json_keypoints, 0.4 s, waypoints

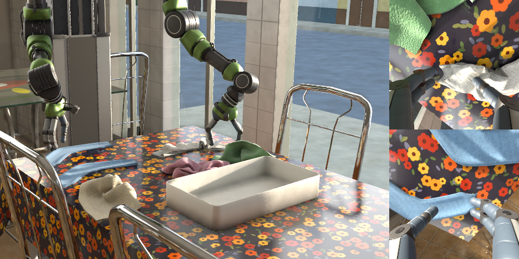R 291 -250 851, 3 0 -100, 67 -75 2, 59, tips 0 -39 145, 12 38 147, -12 38 147. L 460 315 804, -1 0 -100, -64 -76 0, 70, tips 0 44 146, 12 -43 147, -12 -43 146. Base. Camera 2038 -905 1391, -79 55 -26, 56 83 2
{"right": {"points": [288.5, -249.8, 970.6, 265.1, -220.6, 849.9, 317.9, -279.8, 851.4], "thumb": [0.0, -38.8, 145.2], "index": [11.5, 37.8, 147.0], "middle": [-11.5, 37.6, 146.8]}, "left": {"points": [461.1, 314.4, 924.1, 431.3, 280.1, 804.2, 489.3, 348.9, 803.9], "thumb": [0.0, 44.0, 145.7], "index": [11.5, -42.9, 146.7], "middle": [-11.5, -43.3, 146.5]}, "base": [0.0, 0.0, 0.000]}

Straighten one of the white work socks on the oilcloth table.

{"right": {"points": [288.6, -249.8, 970.6, 265.3, -220.7, 849.9, 317.9, -279.7, 851.4], "index": [11.5, 37.9, 147.0], "middle": [-11.5, 38.1, 147.3]}, "left": {"points": [460.6, 314.7, 918.8, 430.9, 280.4, 798.9, 488.9, 349.3, 798.7], "thumb": [0.0, 44.7, 145.7], "index": [11.5, -43.6, 146.6], "middle": [-11.5, -43.0, 146.5]}, "base": [-0.1, 0.0, 0.000]}
